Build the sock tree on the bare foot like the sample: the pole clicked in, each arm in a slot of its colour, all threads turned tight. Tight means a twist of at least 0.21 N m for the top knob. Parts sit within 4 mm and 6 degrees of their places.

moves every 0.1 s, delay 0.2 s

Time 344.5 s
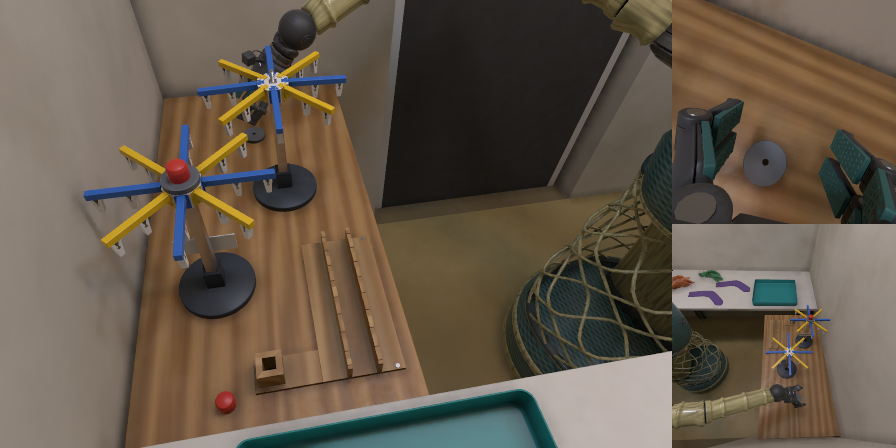C550 R440675492439577483473499596085e578585549

hold
hold
hold
hold
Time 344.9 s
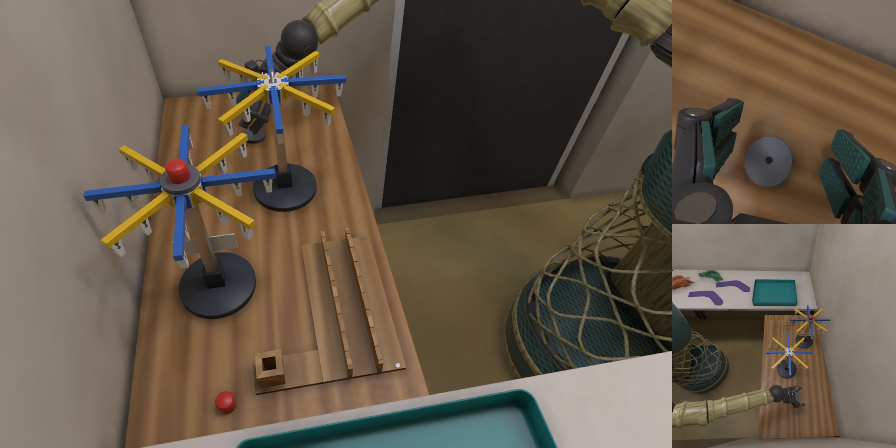C550 R440679492438577483473500596085e577587548

hold
R500505498500499500495
R501511497500499500489
R501516497
R501518498
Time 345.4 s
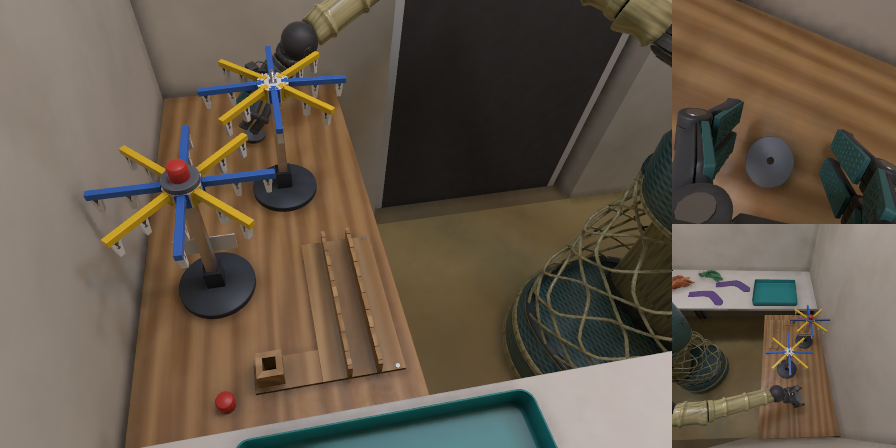C550 R440680491439577482472500596082e576587548

R501517499
R500512499
hold
R501500499
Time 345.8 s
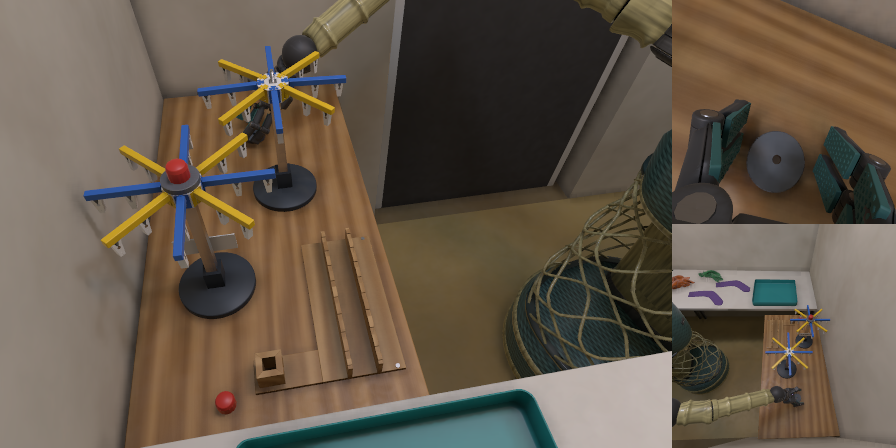C550 R441687490439577482472500596074e574589546

hold
R500499500499500500474
hold
hold
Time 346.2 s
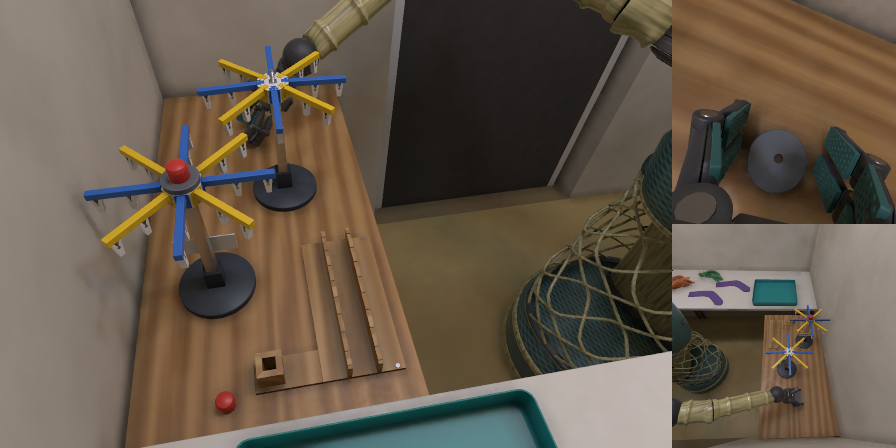C550 R441689490439577482472500596074e574590546

hold
hold
hold
hold
hold
